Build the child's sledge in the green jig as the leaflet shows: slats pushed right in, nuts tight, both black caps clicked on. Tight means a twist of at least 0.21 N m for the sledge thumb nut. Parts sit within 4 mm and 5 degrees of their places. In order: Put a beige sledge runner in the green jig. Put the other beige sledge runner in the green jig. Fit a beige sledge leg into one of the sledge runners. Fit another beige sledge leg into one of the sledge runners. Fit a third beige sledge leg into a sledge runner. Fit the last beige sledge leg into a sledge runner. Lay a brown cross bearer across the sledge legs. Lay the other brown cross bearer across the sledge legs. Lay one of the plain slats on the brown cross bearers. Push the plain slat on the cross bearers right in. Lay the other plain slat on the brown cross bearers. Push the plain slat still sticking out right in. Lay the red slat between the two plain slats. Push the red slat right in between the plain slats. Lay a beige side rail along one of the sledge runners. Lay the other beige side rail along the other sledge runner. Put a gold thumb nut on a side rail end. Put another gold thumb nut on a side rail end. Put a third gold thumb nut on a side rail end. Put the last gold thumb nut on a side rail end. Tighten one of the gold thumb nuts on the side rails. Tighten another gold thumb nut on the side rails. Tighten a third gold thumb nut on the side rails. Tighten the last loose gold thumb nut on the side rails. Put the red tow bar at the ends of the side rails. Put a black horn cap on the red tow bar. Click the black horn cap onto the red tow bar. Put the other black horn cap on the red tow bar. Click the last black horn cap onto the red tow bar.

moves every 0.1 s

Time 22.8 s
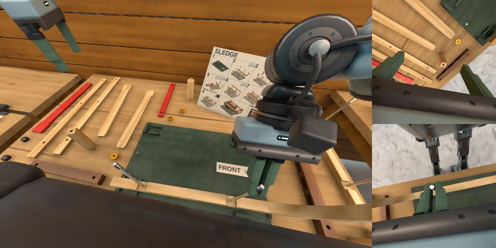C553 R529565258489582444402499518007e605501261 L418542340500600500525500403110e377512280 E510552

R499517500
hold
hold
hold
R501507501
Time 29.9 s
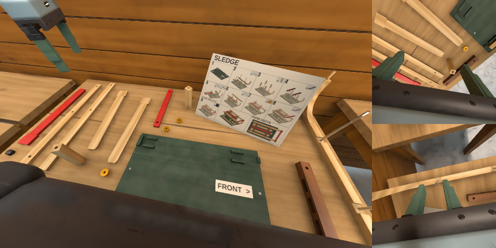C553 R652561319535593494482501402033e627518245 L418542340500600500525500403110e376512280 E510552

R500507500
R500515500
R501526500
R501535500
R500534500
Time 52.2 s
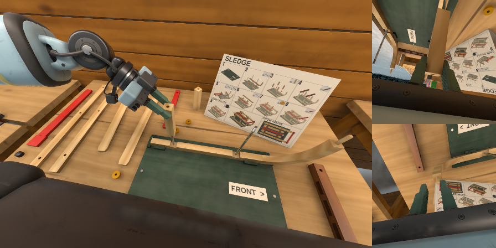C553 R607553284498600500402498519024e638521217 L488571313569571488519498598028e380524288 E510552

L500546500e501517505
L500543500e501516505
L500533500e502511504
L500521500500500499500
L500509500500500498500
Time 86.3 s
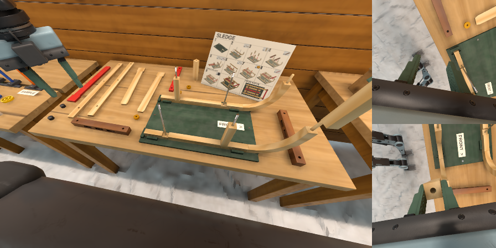C553 R590536296463593505513500599028e634515227 L418553320501600501577498563052e365522269 E510552

R447500505500503501500e491494519
R449500504500503501500e489489518
R452500504500503500500
R465500503
R478500502500501500500
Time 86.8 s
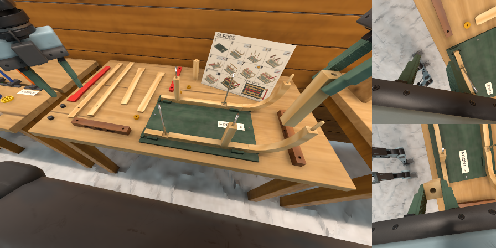C553 R563536298463593507518500598028e628510237 L418553320501600501577498563052e365522269 E510552

R491500501
hold
hold
hold
B501500500
B506502500
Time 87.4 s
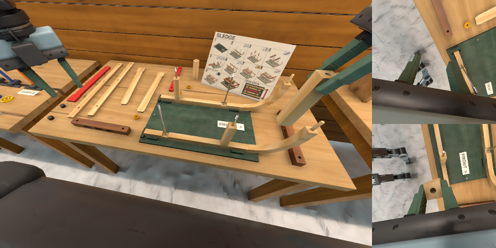C553 R561536299463593507518500598028e628510239 L418553320501600501577498563052e365522269 E510552

B515505500
B526509500
R499501504500500500500 B536513500
B545516500
B552518500
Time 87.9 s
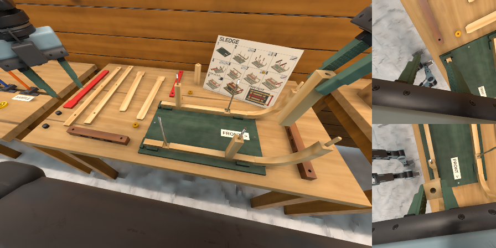C553 R561536299463593507518500598028e627510242 L418553320501600502577498563052e364522272 E510552

B557519500
B559520500
B560521500
B560521500
B557519500
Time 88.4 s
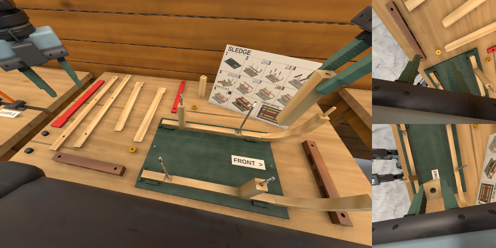C553 R561536299463593507518500598028e628510238 L418553320501600501577498563052e365522269 E510552

B551517500
B545515500
B537513500
B527510500
B517506500
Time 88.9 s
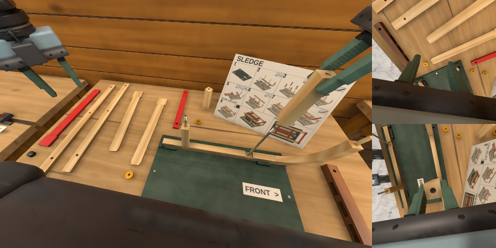C553 R561536299463593507518500598028e628510238 L418553320501600501577499563052e365522268 E510552

hold
hold
hold
hold
hold
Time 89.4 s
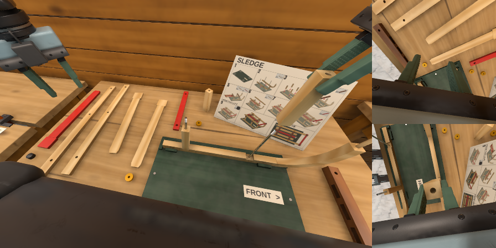C553 R561536299463593507518500598028e628510239 L418553320501600501577498563052e365522269 E510552

hold
hold
hold
R501508499500500501500
R502516499
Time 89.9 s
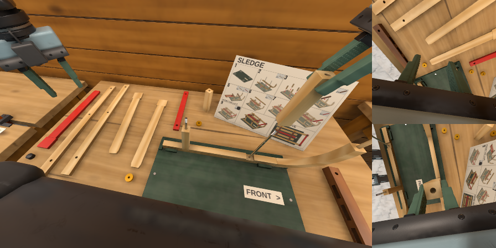C553 R562537299462592507518500598028e628511238 L418553320501600501577498563052e365522269 E510552

R503518498500501502500
R502515498
R501511499
R500508500
R500506500
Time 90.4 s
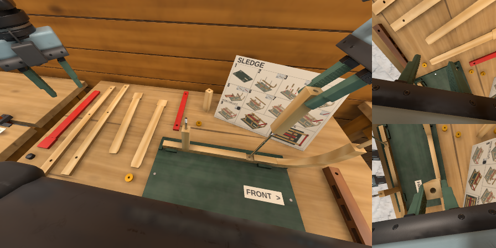C553 R562545298461592508519500598028e631515236 L418553320501600501577498563052e365522269 E510552

R500505500
hold
hold
hold
R500506500
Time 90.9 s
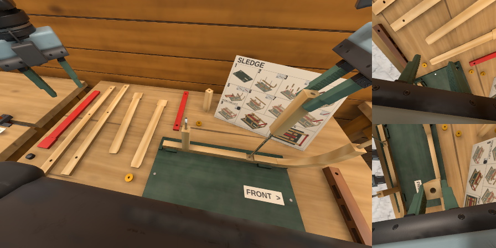C553 R562546298461592508519500598028e631515236 L418553320501600501577498563052e365522269 E510552

R500512500
R500514500
R500512500
R500508500
hold
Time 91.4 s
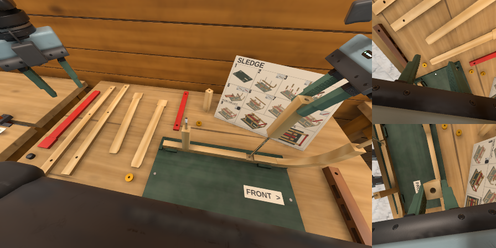C553 R563550298461592508520499598028e632517236 L418553320501600502577498563052e365522269 E510552

hold
R501502501
R501498501500500500500
R500499501
R500502500
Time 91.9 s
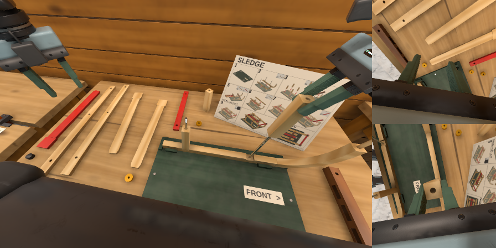C553 R563550298460591508520500598028e631517236 L418553320501600501577499563052e364522269 E510552

R500506500
R500508500
hold
hold
R499502500
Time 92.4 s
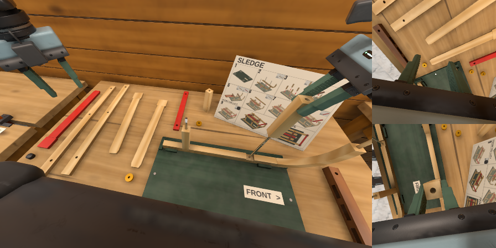C553 R563550298460591509520499598028e632518236 L418553320501600501577498563052e365522269 E510552

R499498500
R499499500
R499502500
R500506500
R500508500
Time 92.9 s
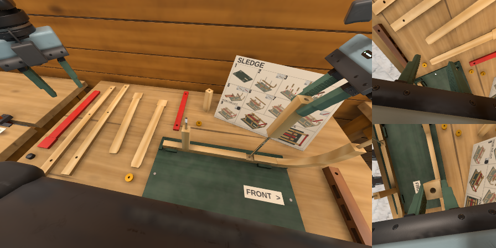C553 R562550298461592509520499598028e632517236 L418553320501600501577498563052e365522269 E510552

hold
hold
R501502500e500498499
R502497500499499501500e500497498
R502499499
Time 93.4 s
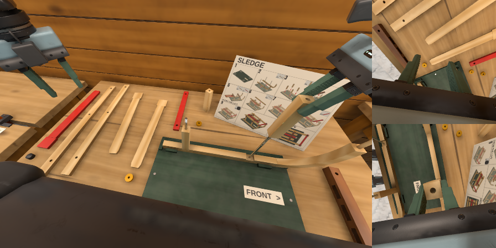C553 R563550298459591508519500598028e632517235 L418553320501600501577499563052e365522269 E510552

R500503499500500500500
R500506500
R500508500
hold
hold
